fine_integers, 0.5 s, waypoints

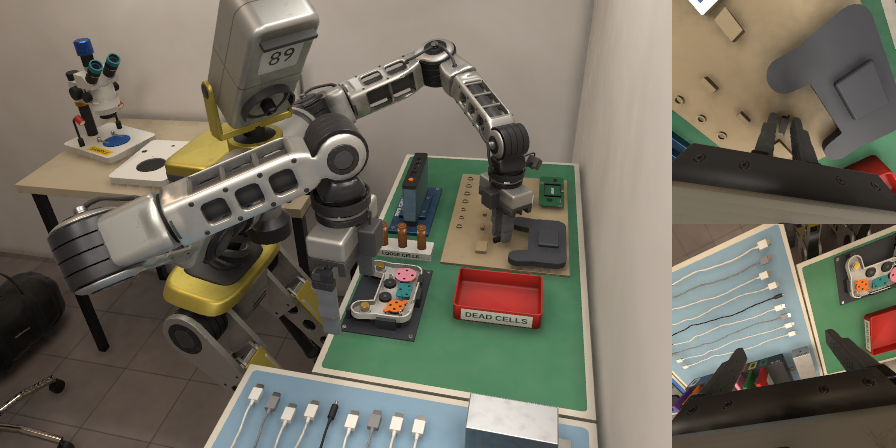R 354 -317 247, 0 0 -100, 0 100 0, 110. L 468 198 23, 0 0 -100, 72 -70 0, 20. Base. Camera 607 -848 738, -37 75 -54, 92 39 -9
35373,-31725,24710,-6,-31415,-1,11000,46807,19813,2337,-28936,-12217,53,1983,0,0,0

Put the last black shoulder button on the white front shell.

35363,-31751,24703,-6,-31415,-2,11000,46809,19815,2359,-28935,-12223,55,676,-3,2,1
